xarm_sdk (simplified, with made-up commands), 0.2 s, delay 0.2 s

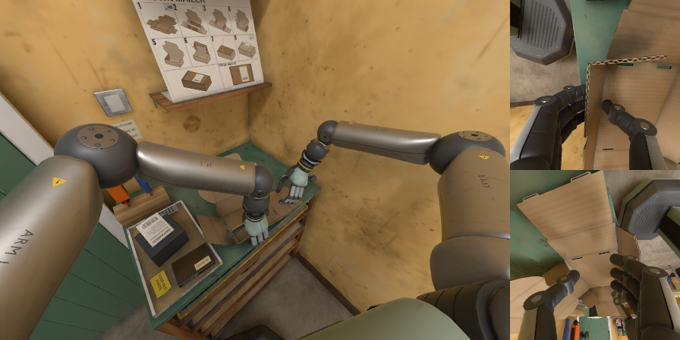R 551 -264 922, -2 48 -88, -100 -7 -2, 46, tips 0 -33 145, 23 31 147, 0 31 146, -23 31 147. L 442 -105 875, 9 3 -100, 95 28 10, 18, tips 0 19 145, 23 -17 146, 0 -16 147, -23 -16 146. Base. Head -16 41. Camera 136 -27 1466, 72 -21 -66, -28 -96 0
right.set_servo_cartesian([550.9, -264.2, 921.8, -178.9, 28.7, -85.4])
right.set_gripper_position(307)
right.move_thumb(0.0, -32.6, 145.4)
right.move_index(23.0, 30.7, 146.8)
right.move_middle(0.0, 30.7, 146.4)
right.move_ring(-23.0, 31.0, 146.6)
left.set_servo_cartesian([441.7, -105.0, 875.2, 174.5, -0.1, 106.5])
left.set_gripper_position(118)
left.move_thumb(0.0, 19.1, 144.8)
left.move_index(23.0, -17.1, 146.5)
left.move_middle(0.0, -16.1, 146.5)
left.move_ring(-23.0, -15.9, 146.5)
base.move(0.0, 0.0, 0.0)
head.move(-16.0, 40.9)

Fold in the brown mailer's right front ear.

right.set_servo_cartesian([498.8, -335.4, 903.6, -169.6, 19.1, -80.6])
right.set_gripper_position(309)
right.move_thumb(0.0, -32.7, 145.3)
right.move_index(23.0, 30.8, 146.7)
right.move_middle(0.0, 30.8, 146.4)
right.move_ring(-23.0, 30.4, 146.5)
left.set_servo_cartesian([443.0, -103.6, 875.7, 174.7, 0.0, 106.6])
left.set_gripper_position(21)
left.move_thumb(0.0, 11.4, 145.0)
left.move_index(23.0, -9.3, 146.5)
left.move_middle(0.0, -8.4, 146.5)
left.move_ring(-23.0, -8.3, 146.5)
base.move(-0.3, 0.0, 0.0)
